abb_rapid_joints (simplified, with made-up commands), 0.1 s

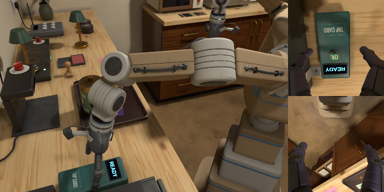R joints 131 -11 -89 89 -84 38 102, 284 15 172, 0 0 -100, 0 100 0, 126, tips 0 -74 146, 0 74 147. L joints -50 130 23 58 -59 27 -129, 450 649 75, 20 19 -96, 70 -71 0, 108, tips 0 63 146, 0 -62 147. Torso joints 473. Camera 131 963 622, 36 -73 -58, -90 -44 0
T_ROB_R: MoveAbsJ [130.7,-10.9,-88.6,88.6,-83.8,38.4,102.1], v10, fine, tool0;
T_ROB_R: g_MoveTo 126.1;
T_ROB_R: Set_thumb [0.0,-74.4,146.1];
T_ROB_R: Set_index [0.0,73.6,146.7];
T_ROB_L: MoveAbsJ [-49.8,130.2,22.7,57.6,-59.1,26.7,-128.6], v10, fine, tool0;
T_ROB_L: g_MoveTo 108.2;
T_ROB_L: Set_thumb [0.0,62.9,146.1];
T_ROB_L: Set_index [0.0,-61.9,147.0];
Set_torso [472.7];

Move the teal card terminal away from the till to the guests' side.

T_ROB_L: MoveAbsJ [-50.2,129.1,22.9,58.8,-58.3,25.5,-128.1], v50, fine, tool0;
T_ROB_L: g_MoveTo 108.4;
T_ROB_L: Set_thumb [0.0,62.9,146.2];
T_ROB_L: Set_index [0.0,-62.2,146.9];
